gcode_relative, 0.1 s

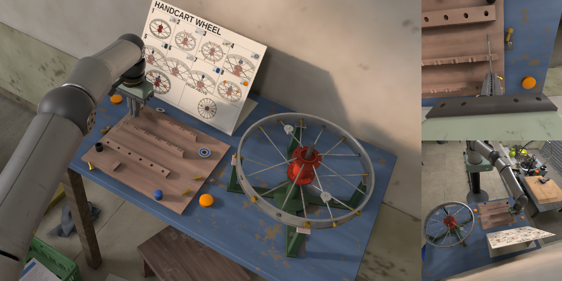R 731 219 32, 0 0 -100, 1 100 0, 2. Camera 37 -334 916, 61 26 -75, 48 -87 9

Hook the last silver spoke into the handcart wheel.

G91 G1 X0.0 Y0.0 Z1.4 A0.0 B0.0 C0.0 S0.4
